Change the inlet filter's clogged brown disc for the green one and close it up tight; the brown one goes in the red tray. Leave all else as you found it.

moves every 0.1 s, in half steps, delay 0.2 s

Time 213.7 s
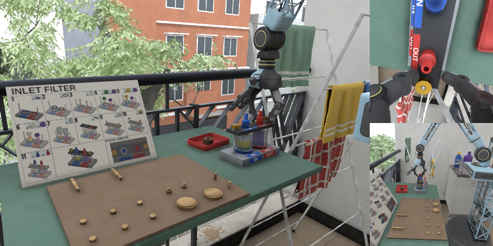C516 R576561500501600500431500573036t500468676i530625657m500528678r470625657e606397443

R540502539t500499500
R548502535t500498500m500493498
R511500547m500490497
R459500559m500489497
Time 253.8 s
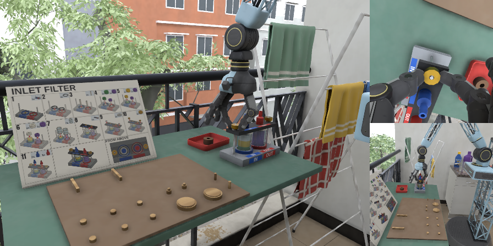C516 R545562475500600500422500563021t500478675i530597676m500522678r470595675e590395430

R500498500500516500500
R500498500500516500500
R499498502500520500500
R499498502500530500500
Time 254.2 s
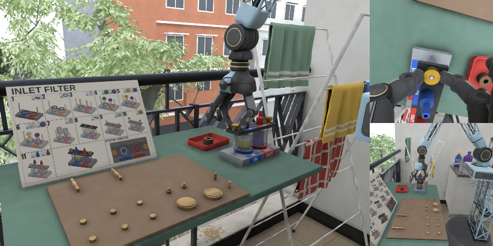C516 R545562475500600500429500570021t500477675i530597676m500522678r470595675e588395429

R500498500500538500500
R500498500500542500500
R499498502501542498500
R499498502501542498500
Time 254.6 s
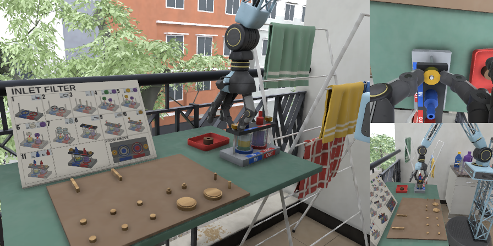C516 R545562475499600500442500581021t500477675i530597676m500522678r470595675e587395428

R499498502500542500500
R499498502500544500500
R499496502500540500500
R499498502500530500500
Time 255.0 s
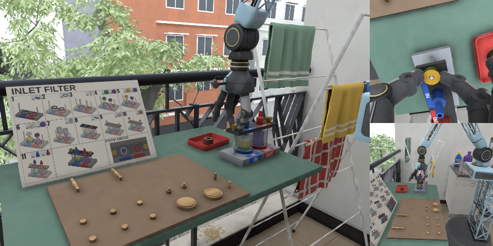C516 R545562475500600500466500594021t500477675i530597676m500522678r470595675e584395426

R499498502500522500500
R502500501500498500500
hold
hold
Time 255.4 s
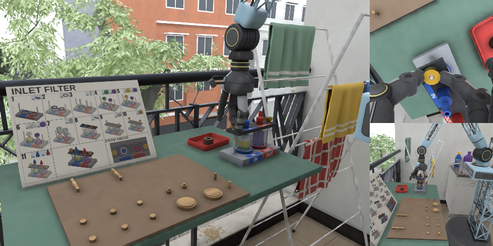C516 R545562475500600500486500599021t500477675i530597676m500522678r470595675e582395424

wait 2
Rt500527488i500499500m500458478r500499501
Rt500510497m500484495r500500501
Rt500499500i500501500m500500501r500501500
Ri500501500m500501500r500500499
R500500500t500500499
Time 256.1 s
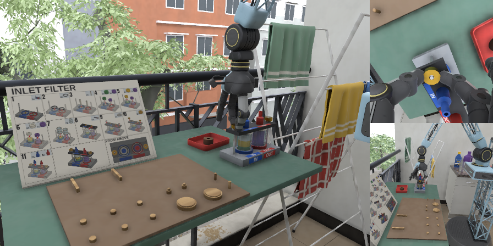C516 R545562475500600500481500598022t500477676i530596676m500522678r470596676e582395424

Rt500500499m500500499
Rt500498499i500501499m500502499r500502499
Rt500493500i500510494m500506499r500510496
Rt500490500i500516491m500509499r500520489
Rt500492500i500516490m500506500
Rt500496500i500514490r500515490
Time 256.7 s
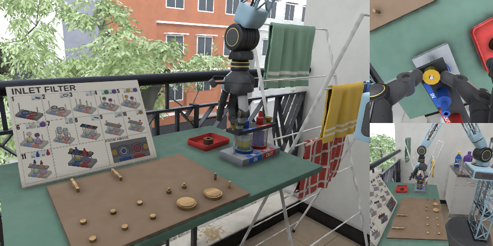C516 R545562475500600500482500598030t500473675i530599675m500526678r470598674e582395424

Ri500511491r500510492
Ri500513490r500508494
Ri500509492r500506495
Ri500505496
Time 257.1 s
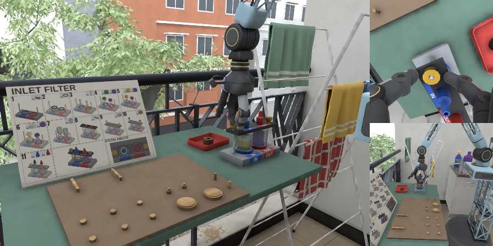C516 R545562475500600500482500598043t500466675i530613667m500532678r470616664e582395424

Rr500503498
hold
hold
R500476500t500496500m500504500
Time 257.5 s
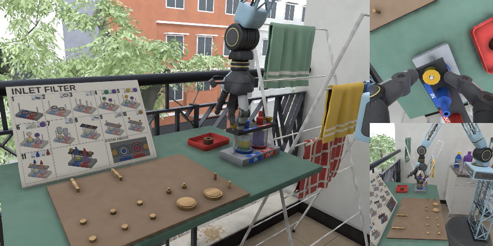C516 R545562475500600500482500598043t500466675i530624657m500532678r470624657e582395424

R500452500500498500500t500492500m500508500
R500430500500492500500t500489500m500511500
R500428500500484500500t500488500m500512500
R499434502500474500500t500487500m500512500
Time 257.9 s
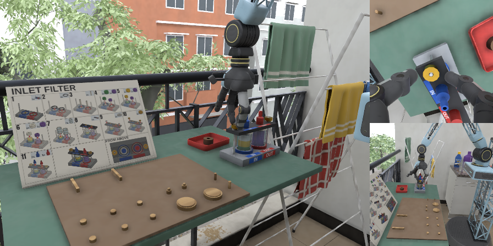C516 R545557475500600500482500598048t500463675i530625657m500535678r470625657e584392422

R500442500498466499500t500487500m500512500
R500448500498462499500t500489500m500510500
R499450502498462499500
R500450500501464498500
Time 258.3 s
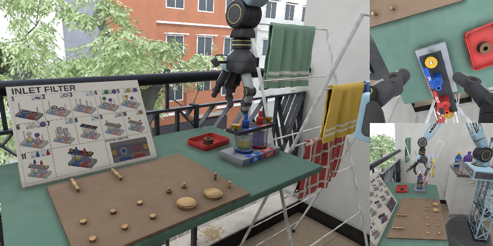C516 R545544475500600500466500594076t500450675i530625657m500549678r470625657e592386416

R499450502500468500500
R498454499500478500500
R499462502498488499500
R500478500
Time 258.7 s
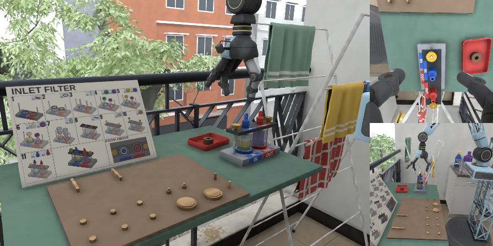C516 R545534475500600500443500582089t500443675i530625657m500555678r470625657e598382413

R500490500
R500498500500500500500
R500500500
hold
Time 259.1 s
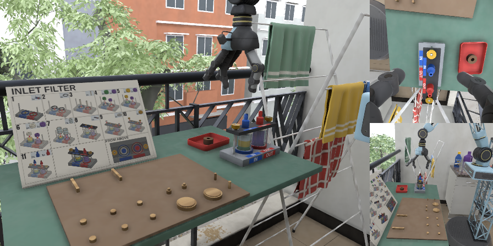C516 R545528475500600500438500579089t500443675i530625657m500555678r470625657e600380411

hold
hold
hold
hold
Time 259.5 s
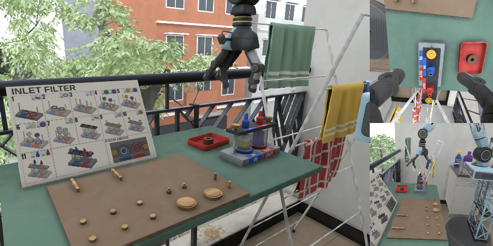C516 R545528475500600500438500579089t500443675i530625657m500555678r470625657e600380411

hold
hold
hold
hold
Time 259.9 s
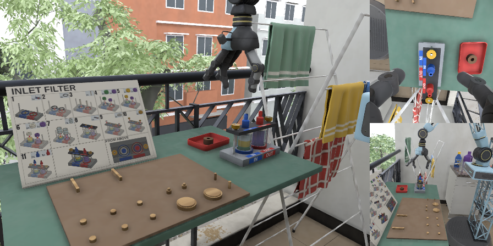C516 R545528475500600500438500579089t500443675i530625657m500555678r470625657e600380411

done
